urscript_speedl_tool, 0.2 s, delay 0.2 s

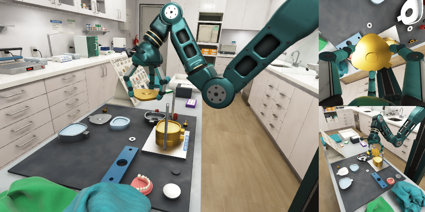R -32 182 565, 1 100 0, 95 -1 32, 90, tips 0 -53 152, 48 28 152, -45 26 152. Base. Camera 1287, 2 38 93, 100 -5 0

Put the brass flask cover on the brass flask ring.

speedl(in_tool([0.029, 0.098, 0.003, 0.01, 0.05, 0.68]), a=5)
rq_move(125)
set_thumb([0.000, 0.000, 0.000])
set_index([0.000, 0.000, 0.000])
set_middle([0.000, 0.000, 0.000])
set_base([0.000, 0.000, 0.00])
